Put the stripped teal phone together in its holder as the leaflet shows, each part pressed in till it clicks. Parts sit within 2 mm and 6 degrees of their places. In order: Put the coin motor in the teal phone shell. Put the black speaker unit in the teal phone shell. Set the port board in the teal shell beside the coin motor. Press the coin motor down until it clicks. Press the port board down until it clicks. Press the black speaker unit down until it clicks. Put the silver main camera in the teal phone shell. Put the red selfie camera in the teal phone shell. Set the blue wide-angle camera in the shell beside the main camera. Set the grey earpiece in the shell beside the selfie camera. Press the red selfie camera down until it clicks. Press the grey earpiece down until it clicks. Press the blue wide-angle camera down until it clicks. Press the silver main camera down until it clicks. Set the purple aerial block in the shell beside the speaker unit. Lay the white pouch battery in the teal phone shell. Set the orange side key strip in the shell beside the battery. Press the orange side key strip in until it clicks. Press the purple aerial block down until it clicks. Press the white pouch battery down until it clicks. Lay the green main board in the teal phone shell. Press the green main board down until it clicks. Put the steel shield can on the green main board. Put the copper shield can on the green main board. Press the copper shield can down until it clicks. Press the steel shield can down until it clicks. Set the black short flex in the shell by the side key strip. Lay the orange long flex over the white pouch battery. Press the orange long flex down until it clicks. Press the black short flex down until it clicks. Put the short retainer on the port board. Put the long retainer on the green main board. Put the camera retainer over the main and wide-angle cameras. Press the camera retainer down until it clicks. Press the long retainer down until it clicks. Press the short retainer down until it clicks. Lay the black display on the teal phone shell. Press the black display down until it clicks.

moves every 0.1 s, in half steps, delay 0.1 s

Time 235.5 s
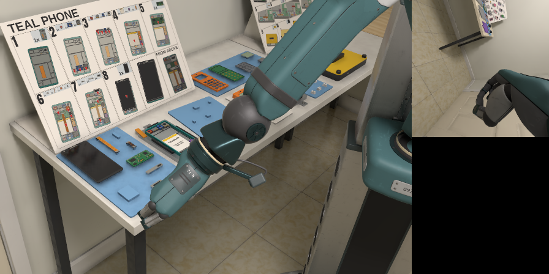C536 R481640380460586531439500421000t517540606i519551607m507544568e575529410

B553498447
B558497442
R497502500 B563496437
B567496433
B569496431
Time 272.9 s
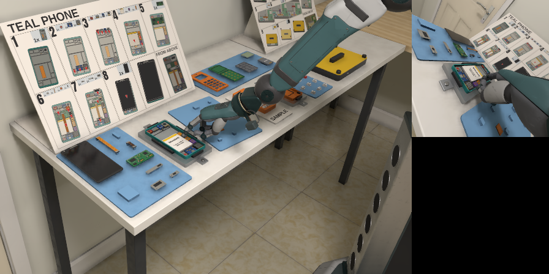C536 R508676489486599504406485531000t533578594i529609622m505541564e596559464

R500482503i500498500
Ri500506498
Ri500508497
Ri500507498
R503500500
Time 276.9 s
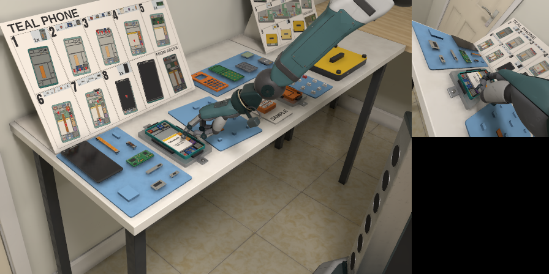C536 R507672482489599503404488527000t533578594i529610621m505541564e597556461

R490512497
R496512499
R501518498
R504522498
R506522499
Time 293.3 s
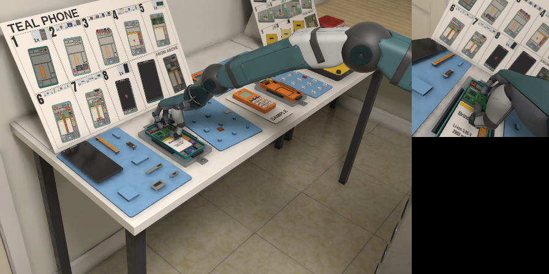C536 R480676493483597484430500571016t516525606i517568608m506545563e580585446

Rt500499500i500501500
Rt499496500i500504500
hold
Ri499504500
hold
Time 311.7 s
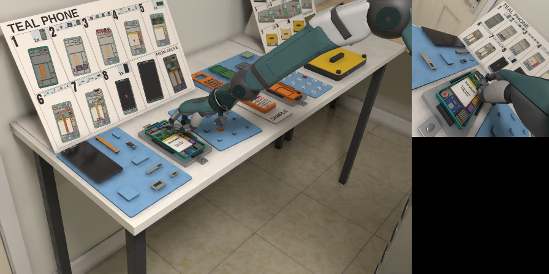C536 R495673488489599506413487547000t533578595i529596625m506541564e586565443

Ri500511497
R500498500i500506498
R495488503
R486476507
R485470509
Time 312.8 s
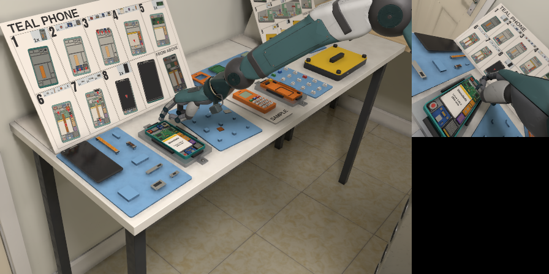C536 R492666490489599506413488547000t533578595i529610622m506541564e586564443

R531516497502502501500
R548524495502502504500
R553528495502504504500
R545526496
R531524497502502501500
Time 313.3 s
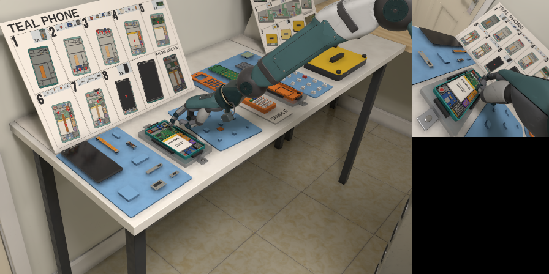C536 R500671489487599507414485549000t533578595i529610622m506541564e588561444

R517522498
R507520498
R500514500
R500510500
R500504500
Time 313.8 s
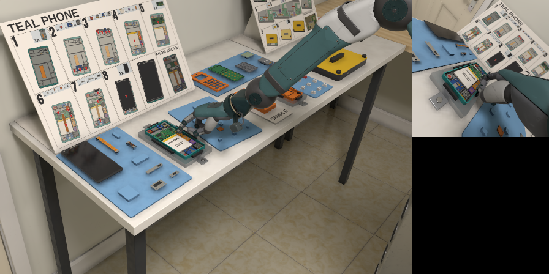C536 R504676489486599508414484549000t533578595i529610622m506541564e588562444

hold
R496500502
R493500505
hold
Ri500500499
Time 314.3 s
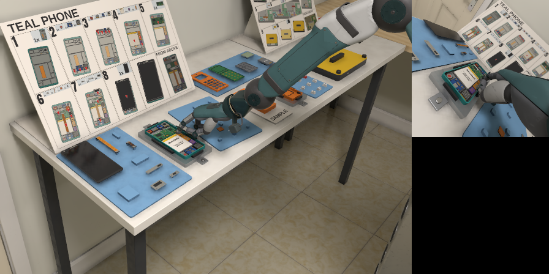C536 R504676489486599508414484549000t533578595i529610622m506541564e588563445

R500496500
R500492500
R500486503
R502480504
R505480512500502500500i500500501
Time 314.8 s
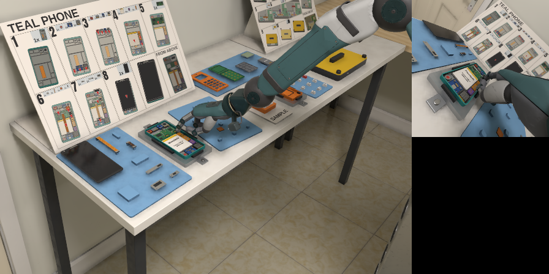C536 R503675489486599508414484549000t533578595i529610621m506541564e588562445

R512484517500504500500
R509490515
hold
hold
hold
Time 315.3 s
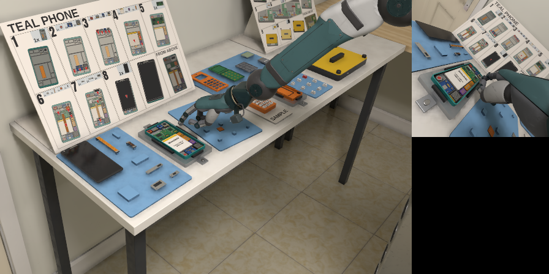C536 R505671492486599508415484551000t533578595i529610622m506541564e590560445

R487502494498498499500
R470502489497496497500
R459504484498494496500
R459506484498494496500
R467510486
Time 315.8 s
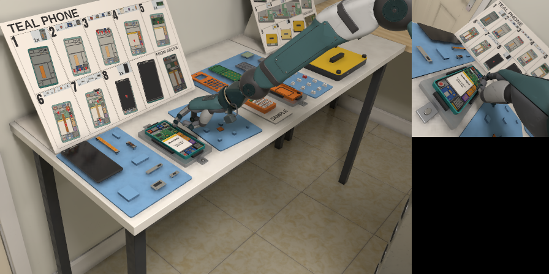C536 R500672490488599507414486549000t533578595i529610622m506541564e588563444

R482514490498498499500
R491514495
R500514497
R503518497
R504522498
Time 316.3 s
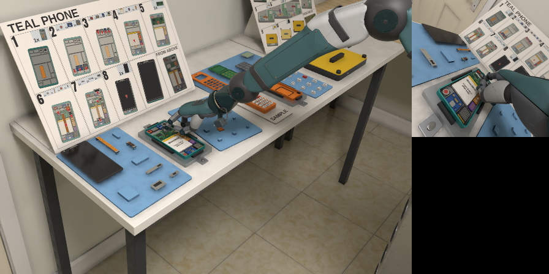C536 R495675488489599506413488547000t533578595i529610622m506541564e585567444

R504526498
R507532498i500499500
R507536498i500497501
R506538499i500495502
R504540501i500495502
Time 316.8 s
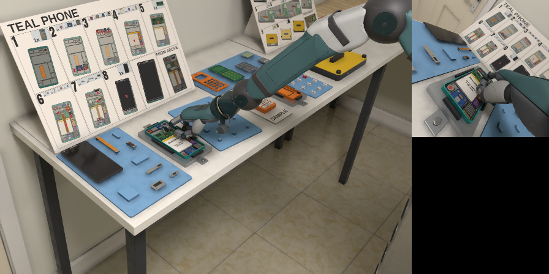C536 R496678488486599507413484547000t533578595i529616619m506541564e585568444

R504540501i500491504
R504538501i501489505
R503532503i501487506
R501520506i501485506
R496504507i501484506
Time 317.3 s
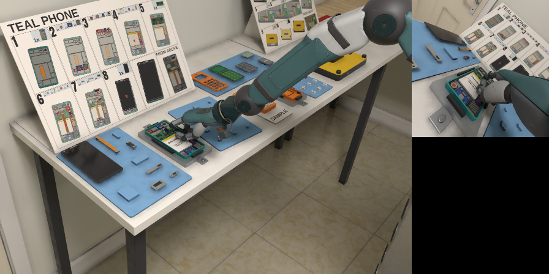C536 R496679487483598508414481547000t533578595i528618617m506541564e584569444

R495492506i501484506
R496484505i501488504
R499478504i501488504
R500474503
R502480501
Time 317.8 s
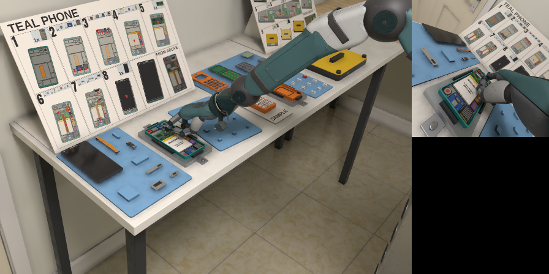C536 R495675488488599506413486547000t533578595i529604623m506541564e585567444

Ri500506498
Ri499509497
Ri499509497
R500498500
R500492500
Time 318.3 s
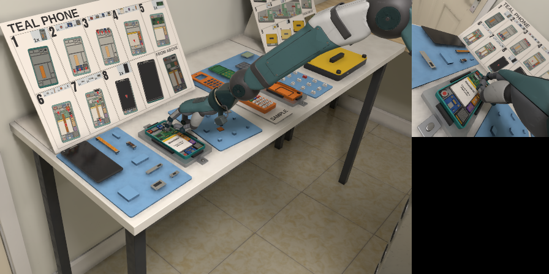C536 R495673488489599506413488547000t533578595i529608622m506541564e586565443

R500484500
R500476500
R500474500
R500482500
hold
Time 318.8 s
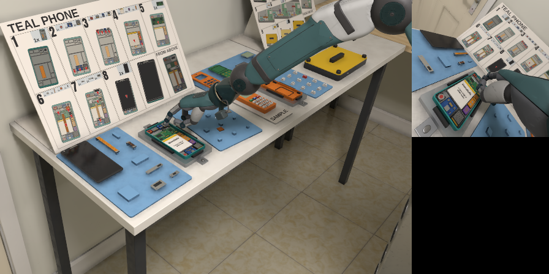C536 R495668488489599506413488547000t533578595i529610621m506541564e587563443

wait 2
Rt500498502
Rt499484516i496499501m500500502
Rt494457529i491498502m500501505
Rt489432528i491497503m500500506
Rt487432515i492496502m500502508
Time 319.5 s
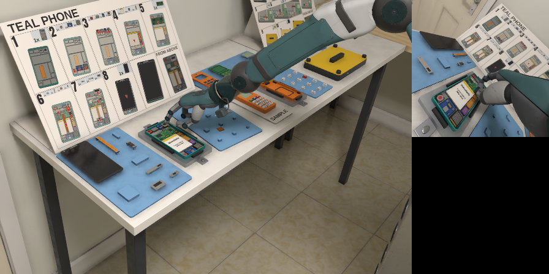C536 R495668488489599506413488547000t532563610i525609622m506541566e587562443

Rt487448501i494497501m500502505
Rt492471496m500503504
hold
hold
R500486500
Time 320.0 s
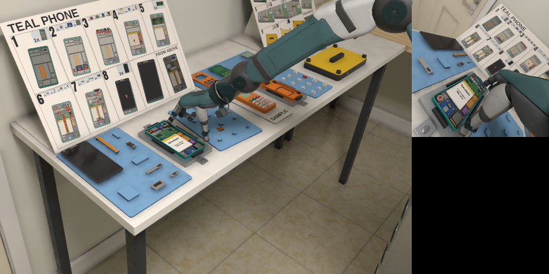C536 R495668488489599506413488547070t516490624i515605624m506544574e587562443

R500474500
R500476500
hold
hold
hold
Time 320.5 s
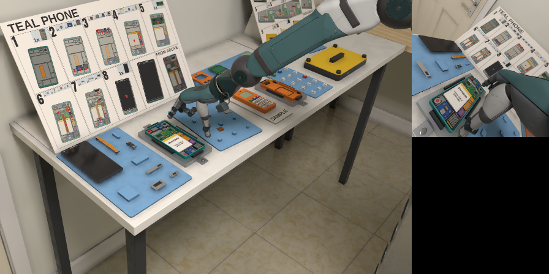C536 R495664488489599506413488547071t516488623i515606624m506544574e588560442

hold
B504500496
B512500488
B521500478
R500500497 B529499468
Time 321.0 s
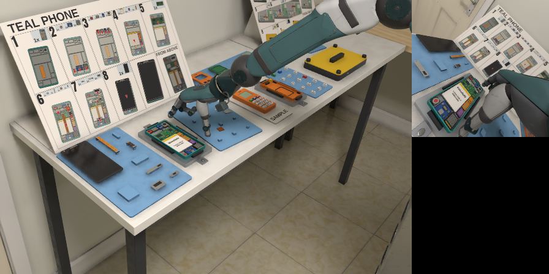C536 R495664489489599506414488549071t516488623i515606624m506544574e588560441

R502500501 B537499459
B545498452
B553497446
B559497439
B563496435
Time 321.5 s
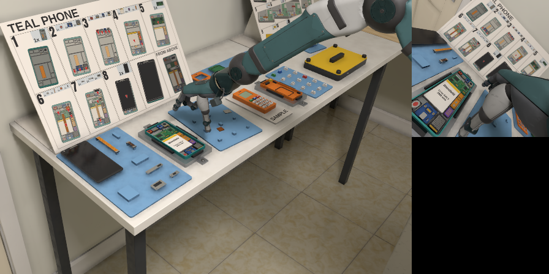C536 R497664497491599508423488563071t516488623i515606624m506544574e581560436

R502500501 B568496429
B572495425
B574495424
B574494422
R500500503 B574494422
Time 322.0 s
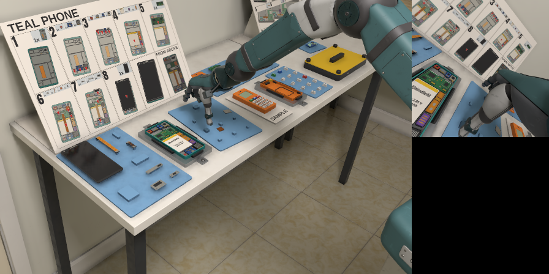C536 R501664508493599510442488580071t516488623i515606624m506544574e567560427

B574494424
B573495427
B570495429
B565495432
B559496438
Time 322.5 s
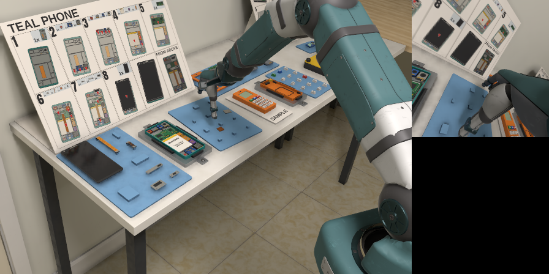C536 R509664519496599512466488593071t516488623i515606624m506544574e550560423

B554497445
R498500499 B547497452
B540498458
B533498467
R500500500 B524499477
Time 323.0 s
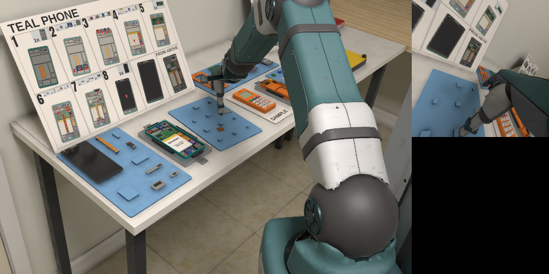C536 R515664524498599512483488598071t516488623i515606624m506544574e537560422

R500500500 B515499485
R498500499
hold
hold
hold
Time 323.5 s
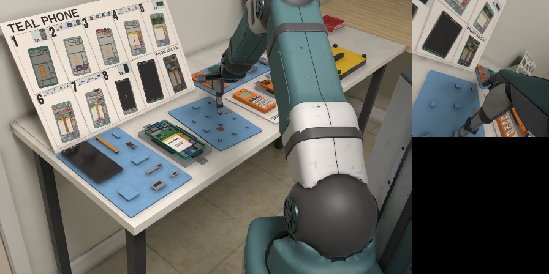C536 R515664525498599512486488598071t516488623i515606624m506544574e533560422

hold
hold
hold
hold
hold
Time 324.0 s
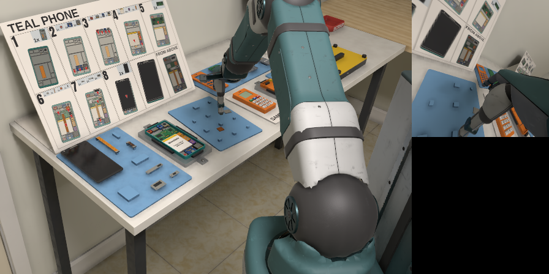C536 R516664525498599512487488598071t516488623i515606624m506544574e534560423

R509506508499492492500t499505501i500495502
R519512515498484480500t499511501i500489502
R528516520496478476500t500514501i500489502
R528518520496476473500t500512498i500488497
R528520520496474473500t500510492i500490493
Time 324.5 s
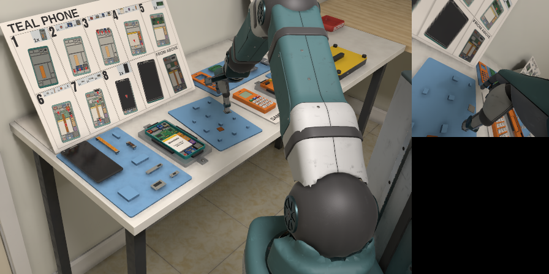C536 R520666528510599511474492596053t515500625i515594626m506544574e535563424

R526526519496476476500t500512484i500489486
R521530515498484483500t501510485i501489485
R512532510498490490500t501511489i501490489
R505520504t501512495i501490495
Ri501491499
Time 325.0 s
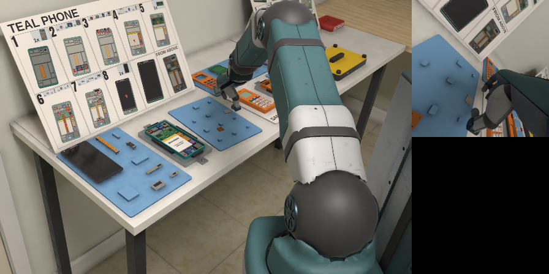C536 R526673531523597510459501591027t516518607i516575608m506544574e536571428

Rt501509500i501495500
Rt501505500i501495500
R500500500t499495500i500498499
R496508499501498498500t500497499i501495498m500500497
R493522496t500500499i500498500m500499500
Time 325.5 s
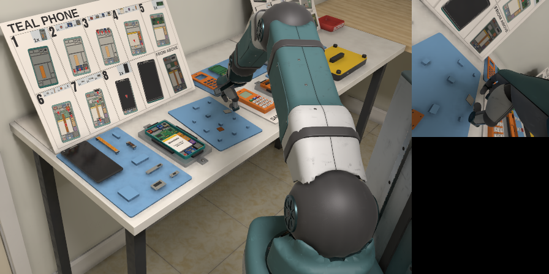C536 R526674531523597510459500591015t517525607i517567607m506544574e536572429

R491528495501498498500t501503500m500500501
R494526498t501504500
R496520499t500501500i500498500m500501500
R497514500500500500500i500499500
R500510500t500501500i500498499m500500499
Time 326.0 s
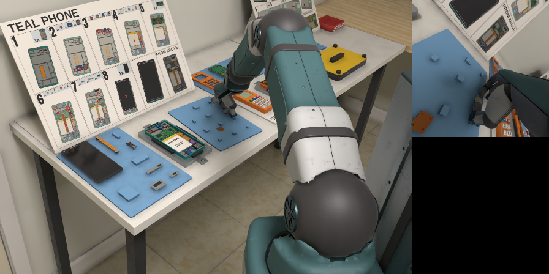C536 R524679531524596511457500590012t517527606i518565608m506544574e535575430

Ri500501500m500500501
hold
Rm500500501
R498506499t500505500i500495500
hold
hold
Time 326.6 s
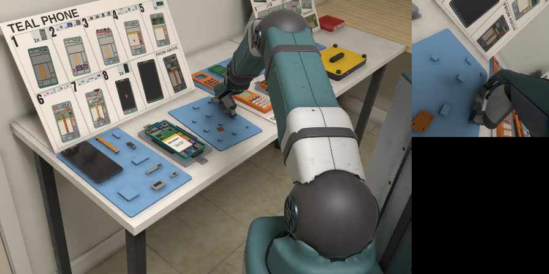C536 R524680531524597511457500590011t517528606i518565608m506544574e535576430

Ri501495500
Rt500502500
Rt500499500i500500501
Rt500500499i500499499m500500499
Rt500501498i500497498m500500497
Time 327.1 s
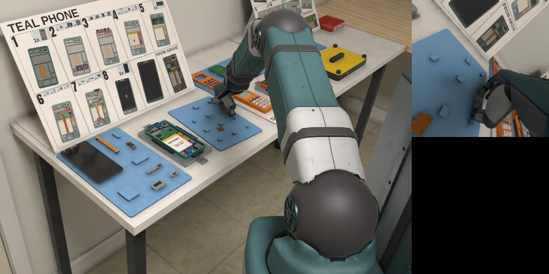C536 R524680531524596511457500590004t517533607i518561608m506544574e535576430

Rt501503498i501495498
Rt501503499m500500497
R500502497m500500497
R500500497m500500497
Rm500500497
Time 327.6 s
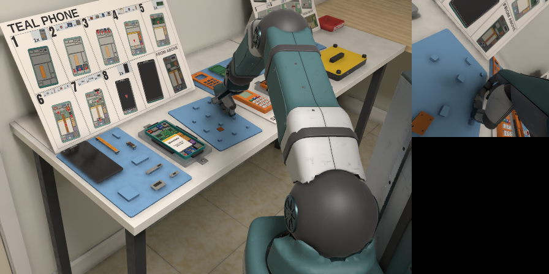C536 R524680531524597511457500590004t517533606i518560607m506544570e535576430

R501496498i500496499m500500497
R500492500t500502499i500497499m500500497
R500484500t500501499i500498499m500500499
R500476500
R500464500m500500501
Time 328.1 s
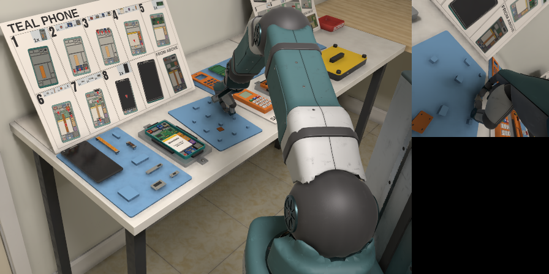C536 R524678531524597511457500590004t518532607i518560608m506544566e535575429

R500454500
R500452500
R500458500
R500476500
R500492500
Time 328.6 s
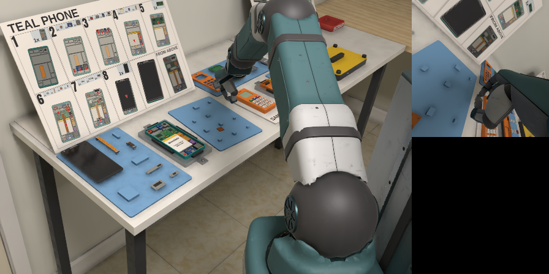C536 R524667531524596511457500590004t518532606i518560608m506544567e535568427

hold
hold
R488500490500498500500
R471502476501494498500
R449502458501490498500
R435504444501486498500
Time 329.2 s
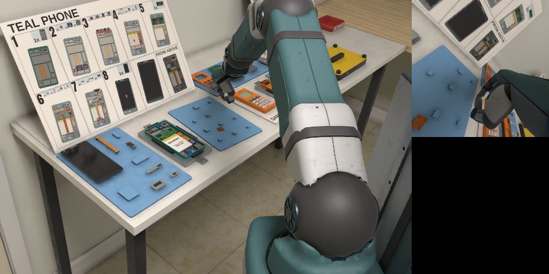C536 R520667528524596512455500589004t518532606i518560608m506544567e534566426

R424504435500484497500
R416504429500482497500
R413504426500480497500
R413504426501480498500
R413506426501480498500
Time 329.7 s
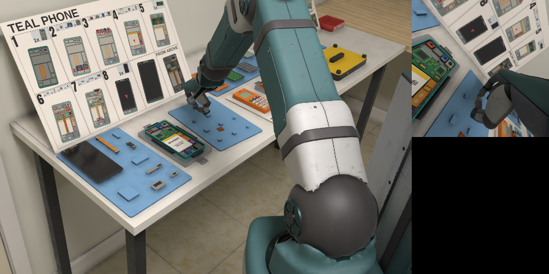C536 R501668511523596517441500581004t518532606i518560608m506544567e526557419

R413506426501480498500
R415504430501480498500t500502499i501496499
R420506434501480498500i501497499
R435512447498484499500m500500501
R452516461498488499500
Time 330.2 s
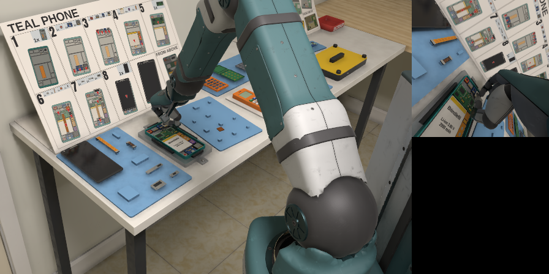C536 R480669494521595523428500569004t518532607i519560608m506544567e517552412

R474520478
R489522491
R497516497
hold
hold
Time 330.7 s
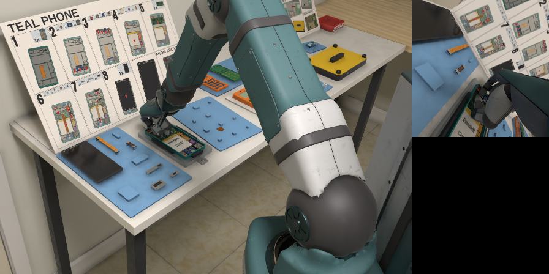C536 R476674490521595523425500566004t518532607i519560608m506544568e513554412

hold
R499504502499502502500
R500508503499504502500
R502510501497504503500
R503508500
R500506500
